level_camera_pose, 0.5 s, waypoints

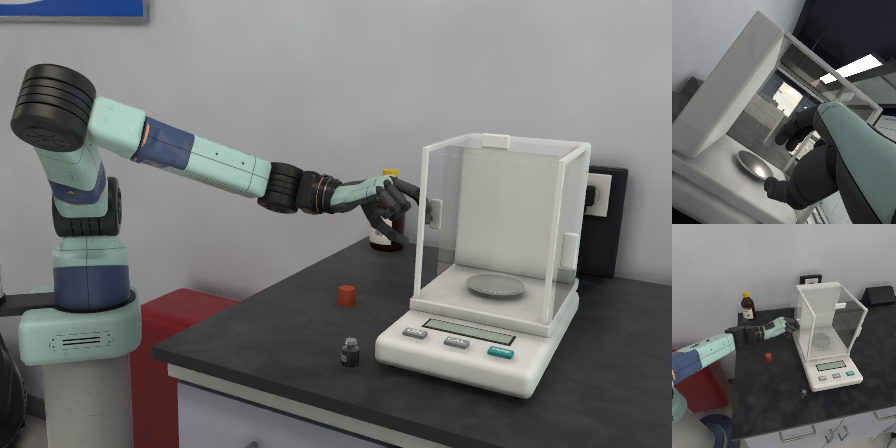R 137 276 1095, 72 64 -26, 60 -77 -22, 39, tips 15 19 124, 23 73 125, 6 74 125, -10 40 66, -21 39 59. Camera 1289, 1 24 97, 100 -3 0
R534569524572564474560423478039t500500500i500500500m500500500r500500500l500500500

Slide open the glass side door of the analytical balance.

R539569533572564474561423478041i502504500
